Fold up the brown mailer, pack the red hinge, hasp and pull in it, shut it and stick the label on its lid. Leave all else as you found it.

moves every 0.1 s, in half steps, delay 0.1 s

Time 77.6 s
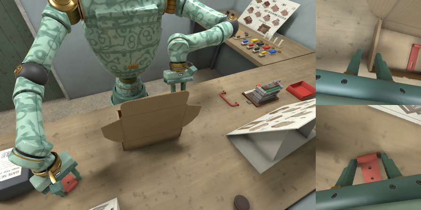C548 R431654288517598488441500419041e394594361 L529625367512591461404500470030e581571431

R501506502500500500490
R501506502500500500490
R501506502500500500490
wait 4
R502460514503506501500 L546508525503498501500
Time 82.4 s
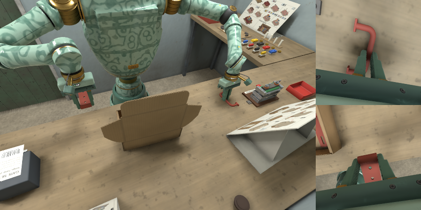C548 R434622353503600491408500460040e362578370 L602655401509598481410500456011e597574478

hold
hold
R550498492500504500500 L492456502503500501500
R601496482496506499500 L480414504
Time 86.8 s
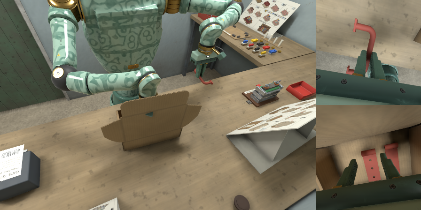C548 R498637343507598480404501470052e423593360 L558622407504600492408500460011e598564470

R410436514506496504500e421462477
R384466518508494504500e393482488
R376486519508494504500e385490501
R375498521508494504500e380494511
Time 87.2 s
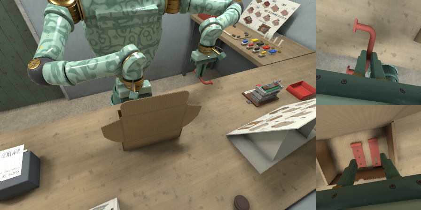C548 R482622345506598483406501467052e409584356 L558622407504600492408500460011e598565470

R375504521508494504500e379494522
R373506522508494504500e378492533
R372502520508494504500e378486545
R373498522508494504500e381478555
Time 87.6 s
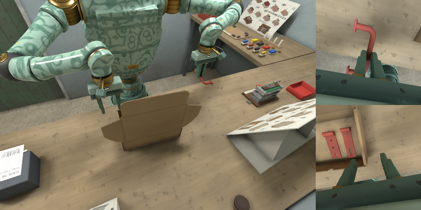C548 R457623349506599487407501463052e384583360 L558622407504600492408500460011e598565470

R381494521508496504500e391472558
R423496514
R468500506
hold
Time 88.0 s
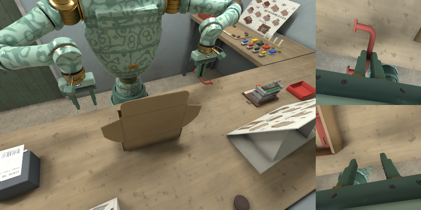C548 R435622353505600491408501460052e362579370 L558622407504600492408500460011e598565470

R500500500
hold
hold
R498500501
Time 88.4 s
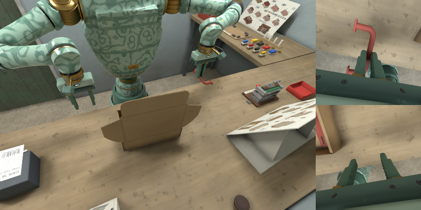C548 R434622353504600492408500460052e362579371 L558622407504600492408500460011e598565470

hold
R498498501
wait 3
B499502495
B495505481
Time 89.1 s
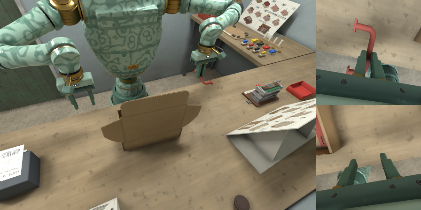C548 R434622353504600492408500460052e362579371 L558622407504600492408500460011e598565470

B490508466
B488509460
B491507467
hold
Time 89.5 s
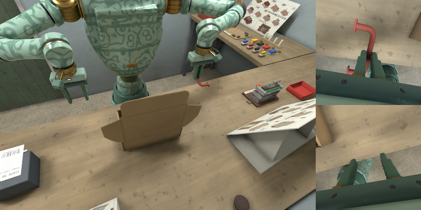C548 R424622361503600492405500469052e356579383 L553622403503600492405500469011e599565463

hold
hold
hold
hold
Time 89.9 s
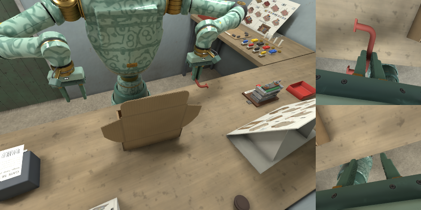C548 R423622362503600492404500471052e353579387 L552622402503600492404500470011e599565460

hold
L494498494
L466498465497500499500
L432496432495500497500
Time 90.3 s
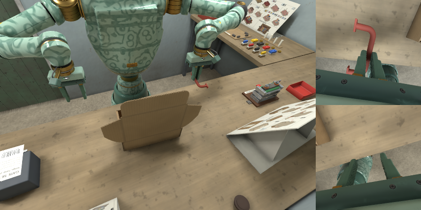C548 R423622362503600492404500470052e353579387 L551622401503600492405500470011e599565459

L413494412493500498500
L412492409493500498500
L412488411491500499500
L412488411491502499500
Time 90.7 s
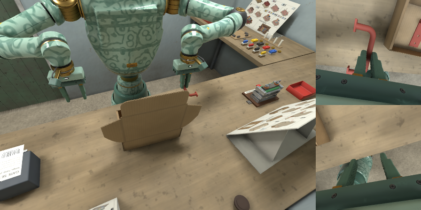C548 R423622362503600492404500471052e354579387 L535621383505599488405501470011e590565437

L410490409491502499500
L412496411491500499500
L419514417491500499500
L429532428491500499500
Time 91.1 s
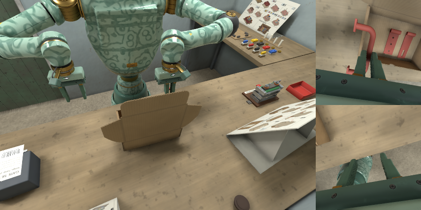C548 R423622362503600492404500471052e354579387 L517620364506598483404501470011e574564418

L454528456
hold
L499498498
hold
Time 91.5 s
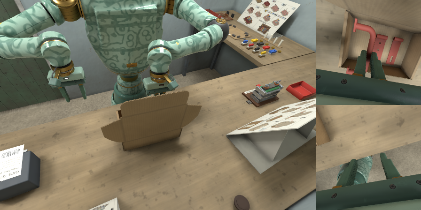C548 R423622362503600492404500470052e354579387 L509625356507598480404500471011e563567410

L501506497
L499538492
L500572485501500502500
L498592488
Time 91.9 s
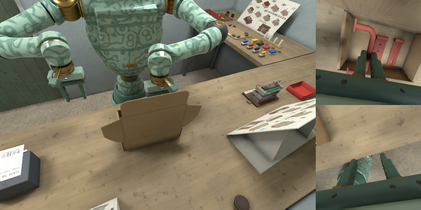C548 R423622362503600492404500471052e353579387 L509630355506598480404500471011e562569410

L498592494
L500582500
L500568500
L500548500
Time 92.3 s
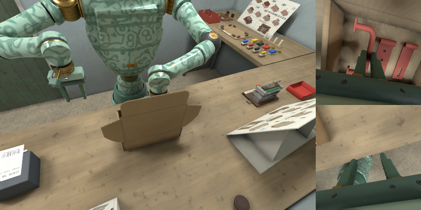C548 R423622362503600492404500470052e353579387 L509648354506598481404500471011e559581411

L498532501
L501516502
L501510502500500500512
hold
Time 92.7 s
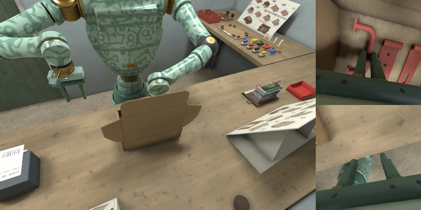C548 R423622362503600492404500470052e353579387 L509654354506598480404500471014e558586412

hold
hold
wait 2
R519492473495476491500 L500446500
R539482443491452480500 L501394502498502501500
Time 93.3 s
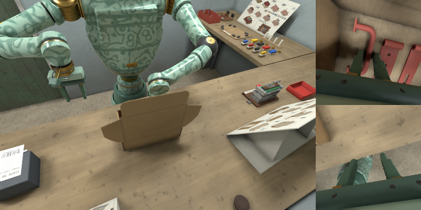C548 R423622361504600491405501469052e353579387 L509654354506598481404500471023e558586412

R547478430488442475500 L506374504496510501500
R547478430488440475500 L516388510494520502506
R548478432486440475500 L535408516490540507500
R548478432486440475497 L555430522483556512513
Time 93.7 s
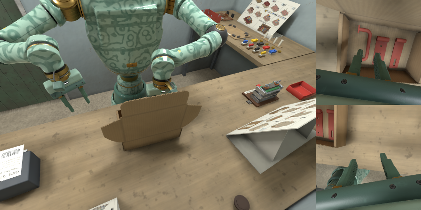C548 R433617347524597490427512433052e357583385 L511630355502597476402497481029e564574412

R548476432486440475497 L571444524479566513500
R548476434488440475500e557532473 L576452520478568511508
R546476435488440475500 L578460515478568511500
R546478435488440475500 L581464510479566513504
